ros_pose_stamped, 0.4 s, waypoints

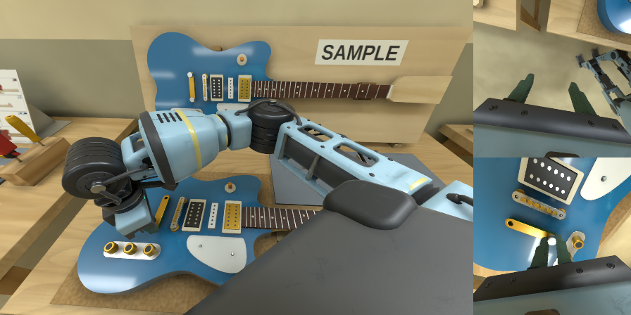R 428 50 918, 0 0 -100, -100 -2 0, 16. L 354 400 1032, 0 0 -100, -59 -81 0, 70. Base. Head -32 45. Camera 187 -43 1303, 60 -37 -71, -53 -85 0
right_pose: {position: {x: 0.4284, y: 0.0496, z: 0.9183}, orientation: {x: -0.713, y: 0.701, z: 0.000, w: 0.000}}
right_gripper: {position: 0.0161}
left_pose: {position: {x: 0.3544, y: 0.3996, z: 1.0316}, orientation: {x: -0.950, y: 0.312, z: 0.002, w: 0.002}}
left_gripper: {position: 0.0695}
base: {forward: 0.0000, left: 0.0000, turn_left: 0.000}
head: {pan: -0.557, tilt: 0.785}

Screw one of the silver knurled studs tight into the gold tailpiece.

right_pose: {position: {x: 0.4285, y: 0.0496, z: 0.9184}, orientation: {x: -0.363, y: 0.932, z: 0.000, w: 0.000}}
right_gripper: {position: 0.0001}
left_pose: {position: {x: 0.3545, y: 0.3996, z: 1.0315}, orientation: {x: -0.950, y: 0.312, z: 0.002, w: 0.002}}
left_gripper: {position: 0.0691}
base: {forward: 0.0000, left: 0.0001, turn_left: 0.000}
head: {pan: -0.555, tilt: 0.785}
